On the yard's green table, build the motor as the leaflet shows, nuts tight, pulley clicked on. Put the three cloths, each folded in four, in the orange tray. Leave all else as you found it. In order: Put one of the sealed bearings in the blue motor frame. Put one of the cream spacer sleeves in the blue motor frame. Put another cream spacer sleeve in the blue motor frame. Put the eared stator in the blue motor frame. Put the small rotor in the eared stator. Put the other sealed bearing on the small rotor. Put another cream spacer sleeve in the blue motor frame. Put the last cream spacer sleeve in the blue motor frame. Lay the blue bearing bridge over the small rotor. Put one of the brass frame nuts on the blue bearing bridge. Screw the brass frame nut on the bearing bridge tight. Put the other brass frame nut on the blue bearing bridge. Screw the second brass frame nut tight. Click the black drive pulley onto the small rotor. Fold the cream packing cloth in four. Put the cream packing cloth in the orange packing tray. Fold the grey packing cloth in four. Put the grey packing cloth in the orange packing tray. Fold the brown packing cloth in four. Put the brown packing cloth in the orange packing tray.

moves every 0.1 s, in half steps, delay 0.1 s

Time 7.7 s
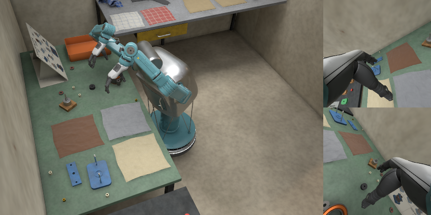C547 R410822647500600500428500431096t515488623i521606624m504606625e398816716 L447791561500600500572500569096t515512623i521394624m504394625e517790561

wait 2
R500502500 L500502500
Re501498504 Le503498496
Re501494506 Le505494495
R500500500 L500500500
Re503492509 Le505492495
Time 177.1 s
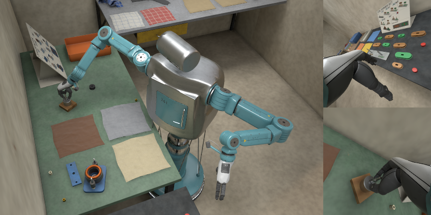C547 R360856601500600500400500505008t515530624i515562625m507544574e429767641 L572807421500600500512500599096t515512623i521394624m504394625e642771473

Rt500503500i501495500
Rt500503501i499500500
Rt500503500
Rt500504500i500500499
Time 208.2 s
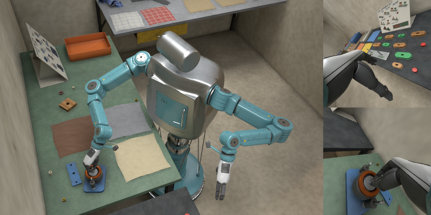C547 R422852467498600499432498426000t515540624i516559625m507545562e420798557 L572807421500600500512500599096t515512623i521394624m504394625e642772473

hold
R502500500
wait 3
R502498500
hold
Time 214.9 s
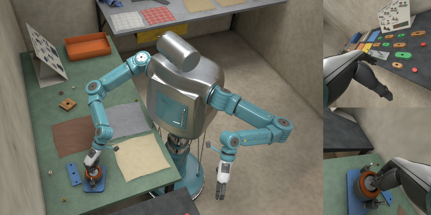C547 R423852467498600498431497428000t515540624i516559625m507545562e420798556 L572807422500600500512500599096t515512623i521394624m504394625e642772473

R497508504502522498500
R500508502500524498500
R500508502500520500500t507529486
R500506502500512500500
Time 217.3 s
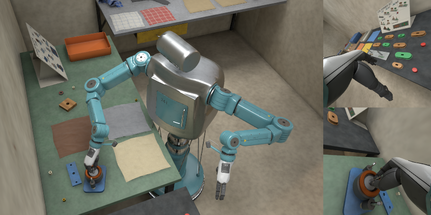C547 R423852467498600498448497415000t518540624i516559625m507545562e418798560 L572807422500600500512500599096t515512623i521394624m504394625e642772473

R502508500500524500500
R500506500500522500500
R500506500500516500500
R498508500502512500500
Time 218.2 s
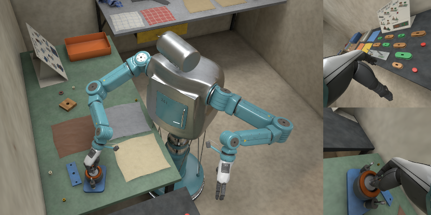C547 R423852467498600499433498426000t516540624i516559625m507545562e421800557 L572807421500600500512500599096t515512623i521394624m504394625e642772473

hold
R498508502t503520492i504481492
R498506502t501505499i501495499
R500504502t500499500i499501500
R500504500t499499500i498501500
Rt500498499i499501499
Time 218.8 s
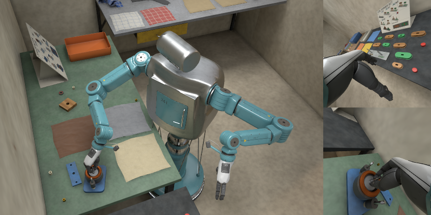C547 R423852467498600499433498426000t516538624i516561625m507545562e421800557 L572807421500600500512500599096t515512623i521394624m504394625e642772473

Rt500498499i500502499
Rt500490500i500507500m500500502
Rt499489500i499509500m500497504
Rt499492501i499506501m500498507
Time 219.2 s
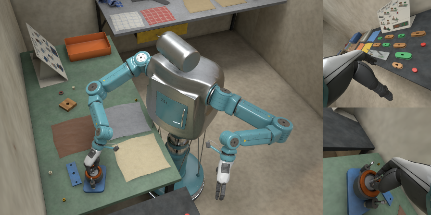C547 R423853467498600499433498426008t516532624i516566625m507545563e421800557 L572807421500600500512500599096t515512623i521394624m504394625e642772473

Ri500501500m500498508
Rt500502500m499501508
R500502500i500496500
R500504500
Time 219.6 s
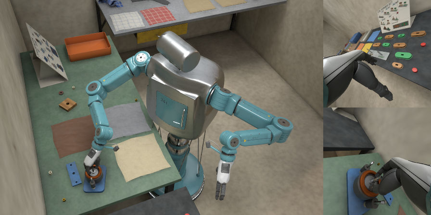C547 R423853467498600499433498426013t515528624i516569625m506543573e421800557 L572807421500600500512500599096t515512623i521394624m504394625e642772473

R500508500i499497500
R500510500t500503499i500498499
R500510500t501512497i501490497m500500498
R500508500t502520494i503482494m500500497
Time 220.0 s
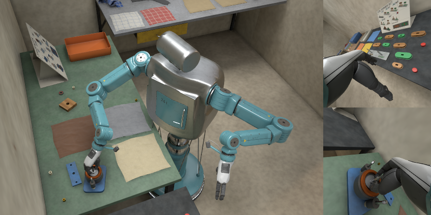C547 R423854467498600499432498426010t515530624i515566625m506544574e421800557 L572807421500600500512500599096t515512623i521394624m504394625e642772473

Rt500497501i500502501m500500501
Rt501504499i501494499m501500500
Rt501513495i502485495m500500497
Rt501515494m500500497
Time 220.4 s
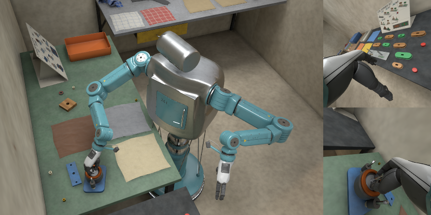C547 R423855467498600499432498426003t516535623i516562624m507544572e421801557 L572807421500600500512500599096t515512623i521394624m504394625e642772473

Rt501511496i502488496m500500497
R500506500t501509498i502490497m500500497
R500512500t501508499i502491498
R500518500t501507498i501492498m500500497
R500524502t500505499i500494499m500500497
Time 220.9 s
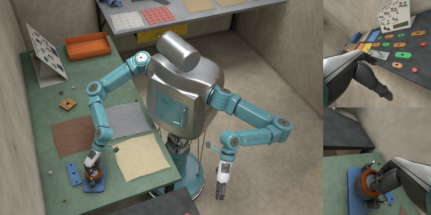C547 R423855467498600499433498426003t515535623i516563625m506544568e421801557 L572806422500600500512500599096t515512623i521394624m504394625e642772473

R500526502t501502499i500496499m500500497
R498526502t500501500i500497499
R497526504t500500501i500499500m500501499
R499528504t500502500i500498499m500500501
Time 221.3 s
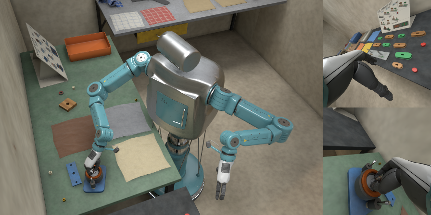C547 R423856467498600498433497426004t515534623i516563624m507544565e422802557 L572806422500600500512500599096t515512623i521394624m504394625e642772473

R497530504t501505499i501494499m500501500
R498532502m500500499
Rt501506499i501492498m500501498
hold
Rt501505499i501494498
Ri501495499
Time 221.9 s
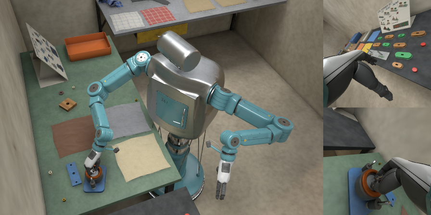C547 R423856467498600498433498426004t515534622i515563624m507545563e422802557 L572806422500600500512500599096t515512623i521394624m504394625e642772473

Rt501504500
Rt501505499i501494498
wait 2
R497526504t501502500i501497500
R497518504t500500501i500500501
R499510504t500499500i500501500
R500500502t500498500i500502500
R498484502t500497500i500502500
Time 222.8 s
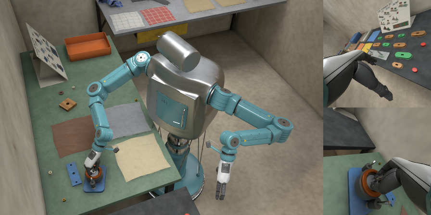C547 R423856467498600499433498426005t515534623i516563625m507545563e421802557 L572807422500600500512500599096t515512623i521394624m504394625e642772473

R498468500t500496500i500503500
R500458500t500493501i500505500m500499504
R500454500t500493501m500500506
R500454500t500494501i499504501m500500506
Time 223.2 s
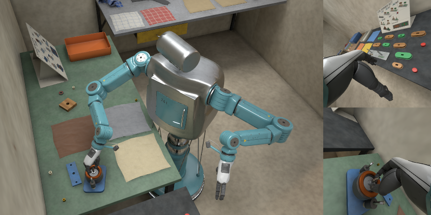C547 R423849467498600499432498426013t515528623i516568625m507544565e420798557 L572806421500600500512500599096t515512623i521394624m504394625e642772473

R500460500t500496501m500500506
R500468498m500499505
R500478500
hold
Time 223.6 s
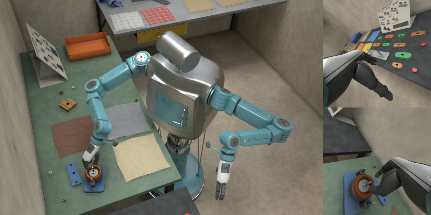C547 R423842467498600499432498426020t515523624i515571626m507544572e419796557 L572806421500600500512500599096t515512623i521394624m504394625e642772473

R500496500m500500501
hold
hold
R496498510500502500500t500498500i500502500
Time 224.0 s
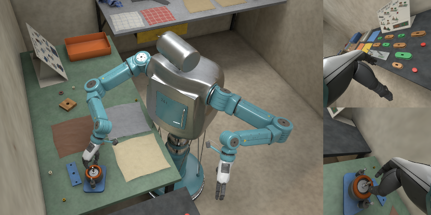C547 R423840467498600499433498426020t514523624i515571626m507544574e419795556 L572807421500600500512500599096t515512623i521394624m504394625e642772473

R491492519500504500500t500492500i500507500e489490517
R487488532500506500500
R483486542500508500500t501495500
R477490555500510498500
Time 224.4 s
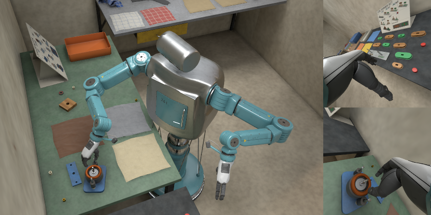C547 R421838471498600499431498428028t514517624i515577626m507544574e417794560 L572806421500600500512500599096t515512623i521394624m504394625e642772473

R469492566500512498500
R461496579500514500500
R458502588500516500500
R455506592500518498500e482484586
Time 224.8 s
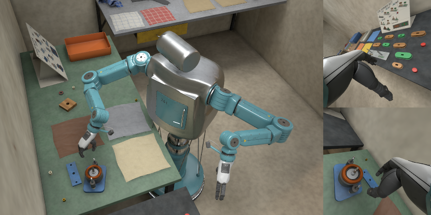C547 R414837487498600499424498435030t515516624i515578626m507544574e412793577 L572807421500600500512500599096t515512623i521394624m504394625e642772473

R453510594500516498500
R453510592502516500500
R453510592502516500500
R453510592500518500500
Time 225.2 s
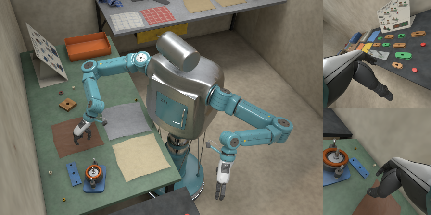C547 R405838504499600499417498444030t515516624i515578626m507544574e410790591 L572807421500600500512500599096t515512623i521394624m504394625e642772473

R453510592500518500500
R453510592500516498500
R453510592500516498500
R453510592500516500500
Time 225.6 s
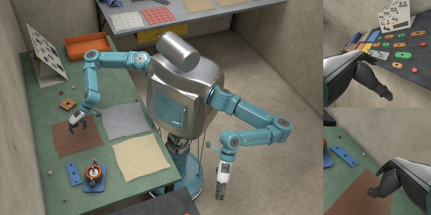C547 R394841527499600499410499456030t515516624i515578626m507544574e413782613 L572807421500600500512500599096t515512623i521394624m504394625e642772473

R453510592502516500500
R455510592502518500500
R453508592500518500500
R453510592500516498500
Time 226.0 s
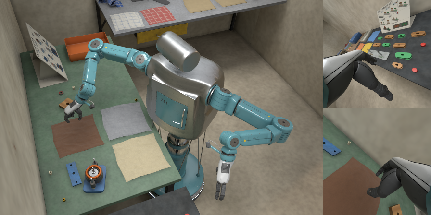C547 R384843546499600500405499468030t515516624i515578626m507544574e418774626 L572807421500600500512500599096t515512623i521394624m504394625e642772473

R453510592500516498500
R453510592500516500500
R453510592500518500500
R455508592500518500500e524478528
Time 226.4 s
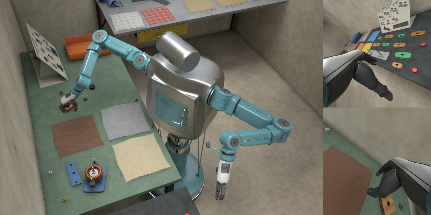C547 R375845563500600499402499478030t515516624i515578626m507544574e423767633 L572807421500600500512500599096t515512623i521394624m504394625e642772473

R455510592500516500500
R453510592500516500500
R453510592502516500500
R453508592502518500500
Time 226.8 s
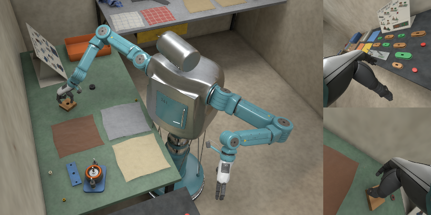C547 R363847586500600499400500492030t515516624i515578626m507544574e428762638 L572807421500600500512500599096t515512623i521394624m504394625e642771473

R453510592500518500500
R455514592500516500500
R455520590500516500500
R458530586500516500500
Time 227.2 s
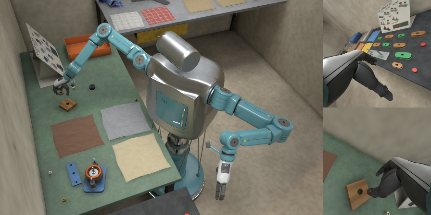C547 R355849603500600499400500503030t515516624i515578626m507544574e428761639 L572807421500600500512500599096t515512623i521394624m504394625e642771473

R461542581500516500500
R468548572502516500500
R474548559502514500500
R481544546500510500500
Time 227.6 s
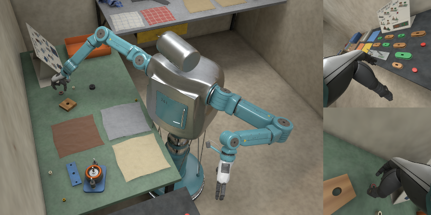C547 R346857620501600499401501515030t515516624i515578626m507544574e425765636 L572807421500600500512500599096t515512623i521394624m504394625e642771473

R484538534500508500500
R490530525502508500500
R491522517
R494512511
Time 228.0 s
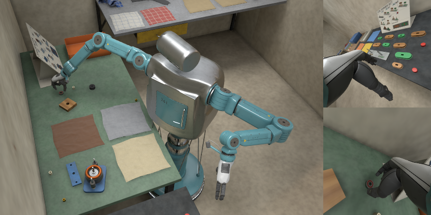C547 R343865628501600499402501521030t515516624i515578626m507544574e422771632 L572807421500600500512500599096t515512623i521394624m504394625e642771473

hold
hold
hold
R500508500
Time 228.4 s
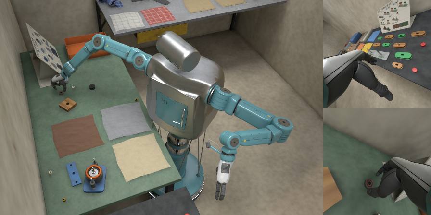C547 R342867629501600500402501522030t515516624i515578626m507544574e421773631 L572807421500600500512500599096t515512623i521394624m504394625e642771473

R500516500
R502520498
R500520498
R500518498
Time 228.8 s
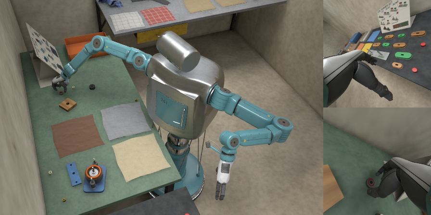C547 R343870629501600500402501522030t515516624i515578626m507544574e421774630 L572807421500600500512500599096t515512623i521394624m504394625e642771473

R500516500
R500512500500502500500
R500508500
hold
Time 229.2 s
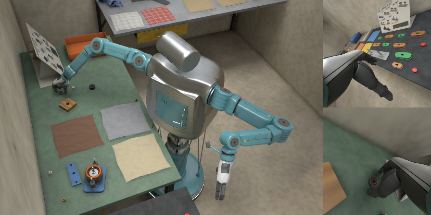C547 R343873629501600500403501523030t515516624i515578626m507544574e420777629 L572807421500600500512500599096t515512623i521394624m504394625e642771473

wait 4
R500502500
hold
R500504500
hold
R500500500
Ri501500500
hold
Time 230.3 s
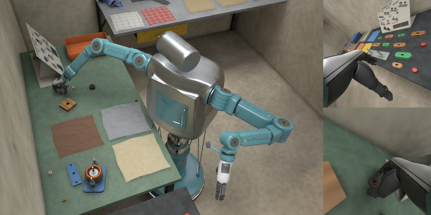C547 R343874629500600500403500523030t515516624i515578626m507544574e420777628 L572807421500600500512500599096t515512623i521394624m504394625e642771473

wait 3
Rt500501500
Rt500505500i500495500
hold
Rt500505500i500495500
Rt500504500i500495500
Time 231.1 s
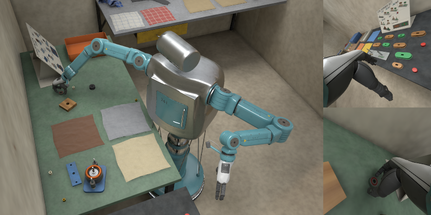C547 R342874629500600500403500523025t515519624i516575626m507544574e420777628 L572807421500600500512500599096t515512623i521394624m504394625e642771473

Rt500504500i500495500
Rt500504500i500495500
Rt500504500i500495500
Rt500504500i500494500
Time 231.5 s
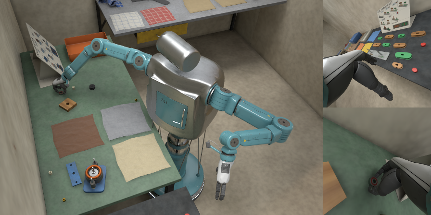C547 R342873629500600500403500523018t516523625i516570626m507544574e420777628 L572807421500600500512500599096t515512623i521394624m504394625e642771473

Rt500501500i500498500
Rt500506498i501493498m500500499
Rt500512497i501488496m500500497
Rt501516496i502484495
Rm500500497
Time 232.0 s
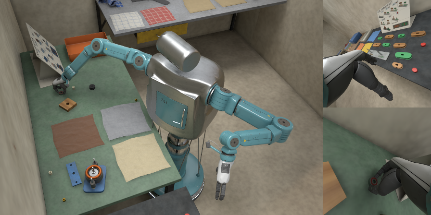C547 R342874629500600500403500523015t515525624i516567625m507544573e420777628 L572807421500600500512500599096t515512623i521394624m504394625e642771473

Rt502516496m500500497
Rm500500497
Rm500500497
hold
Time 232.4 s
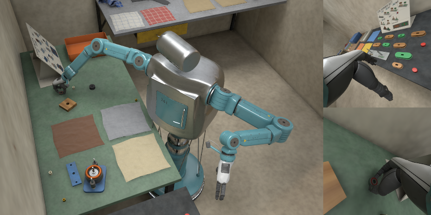C547 R343874629500600500403500523014t515526624i516566625m507544568e420777628 L572807421500600500512500599096t515512623i521394624m504394625e642771473

R500494500m500500497
R500484500
R500470500m500500497
R502460500
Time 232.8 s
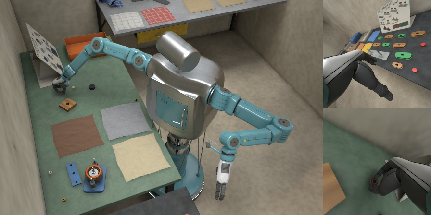C547 R342871629500600500403500523014t515526624i516566625m507544565e420776629 L572807421500600500512500599096t515512623i521394624m504394625e642771473

R502446498
R503436496m500501499
R509430483498498500500
R522428465498494500500
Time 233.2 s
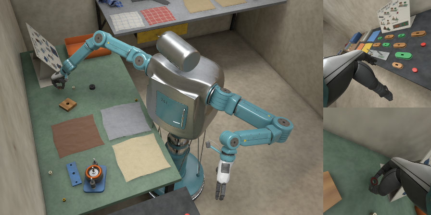C547 R343858628500600500403500522015t515526624i516566625m507545563e424766635 L572807421500600500512500599096t515512623i521394624m504394625e642771473

R533440445500488500500
R542458430500484500500
R545474422500482500500
R547480418500482500500
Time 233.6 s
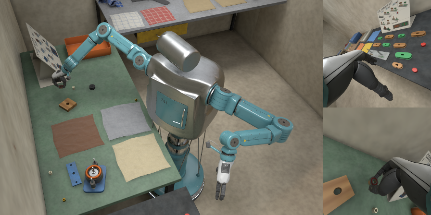C547 R350848616500600500401500514015t515526624i516566625m507545563e428759639 L572807421500600500512500599096t515512623i521394624m504394625e642771473

R548482416498482500500
R547482418498482498500
R547482418500482498500
R547482418500482500500
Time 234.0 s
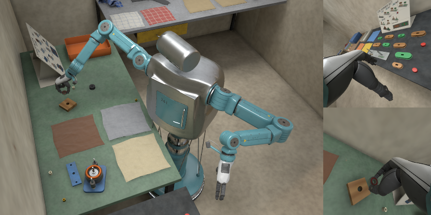C547 R361844599500600500400500500015t515526624i516566625m507545563e431756640 L572807421500600500512500599096t515512623i521394624m504394625e642771473

R547482418500482500500
R547482418498482500500e494514497
R547482418498482498500
R547482418500482498500
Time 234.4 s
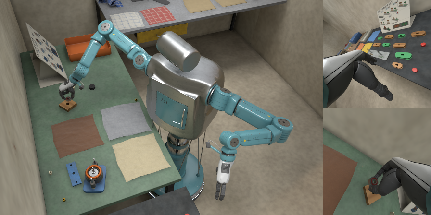C547 R372839579500600500401500485015t515526624i516566625m507545563e430758640 L572807421500600500512500599096t515512623i521394624m504394625e642772473

R547482418500482500500
R547484418500482500500
R546486416500482500500
R542490416500482500500
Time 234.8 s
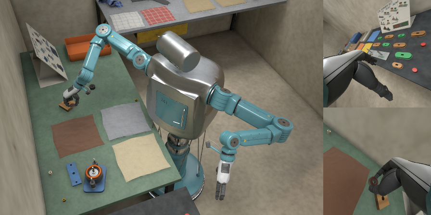C547 R381836564500600500403500474015t515526624i516566625m507545563e426762637 L572807421500600500512500599096t515512623i521394624m504394625e642771473

R540494413500482500500
R538496413498484500500
R538496411498482500500
R538498411500482500500
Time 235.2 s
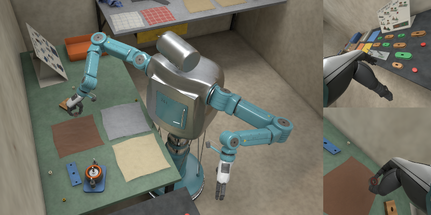C547 R391835543500600499408500460015t515526624i516566625m507545563e418773625 L572807421500600500512500599096t515512623i521394624m504394625e642771473

R538498411500482500500
R536498411500482500500
R536498413500482500500e480544424
R536498413500482500500e483534418
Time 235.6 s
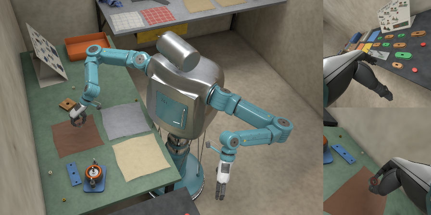C547 R399834524500600500414500448015t515526624i516566625m507545563e412784610 L572807421500600500512500599096t515512623i521394624m504394625e642771473

R536498411500482500500
R538498411498482500500
R538498413498482500500
R536498413500482500500
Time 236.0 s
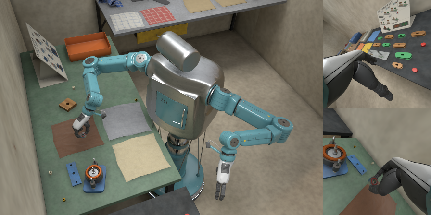C547 R406834507500600500421500439015t515526624i516566625m507545563e411790597 L572807421500600500512500599096t515512623i521394624m504394625e642771473

R536498411500482502500
R538498411498482502500
R538498413498486500500
R536498413500488500500e519506416
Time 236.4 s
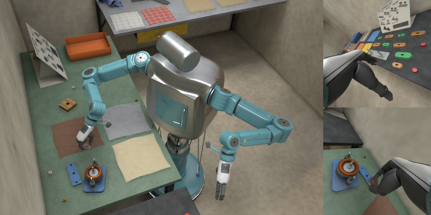C547 R415834486500600500430500428015t515526624i516566625m507545563e413795574 L572807421500600500512500599096t515512623i521394624m504394625e642771473

R534500416e521500418
R532504426e523500429
R525514443
R517522458
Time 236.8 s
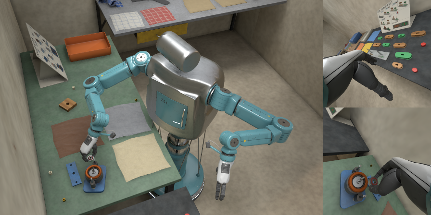C547 R421834471500600500432500426015t515526624i516566625m507545563e417795562 L572807421500600500512500599096t515512623i521394624m504394625e642772473

R510528477
R504526490
R500518498
hold
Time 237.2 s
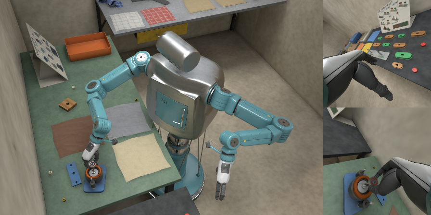C547 R423840467500600500432500426015t515526624i516566625m507545563e420798556 L572807421500600500512500599096t515512623i521394624m504394625e642771473

hold
hold
R500502500
R500506500
R500510498
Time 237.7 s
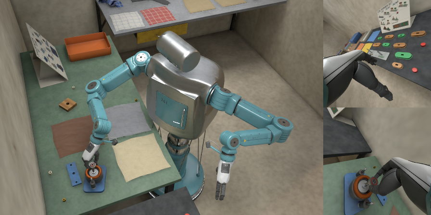C547 R423840467500600500432499426015t515526624i516566625m507545563e420798556 L572807421500600500512500599096t515512623i521394624m504394625e642771473

R498512498
R498512498t503516496
R500510500
R500510500
